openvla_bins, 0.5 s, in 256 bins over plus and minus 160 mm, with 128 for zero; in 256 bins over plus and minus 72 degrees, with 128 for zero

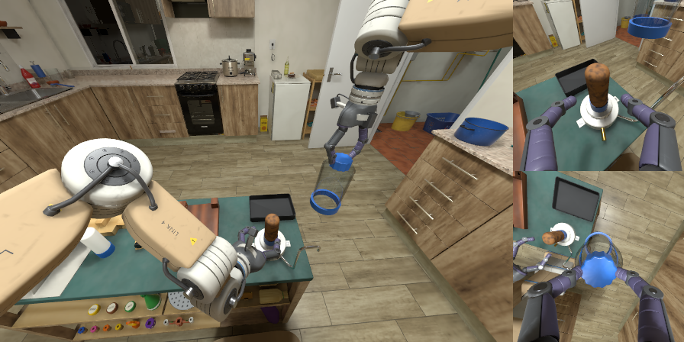R 232 -37 465, 0 77 63, 94 -22 26, 44, tips 0 -30 145, 0 30 146. L 24 199 525, 42 -10 90, 87 31 -38, 67, tips 0 42 146, 0 -42 147. Base. Camera 651, 0 -77 -64

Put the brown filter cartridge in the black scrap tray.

128 128 128 128 128 128 58 128 128 128 128 128 128 145 116 156 128 128 128 103 128 122 128 128 133 128 128 128 128
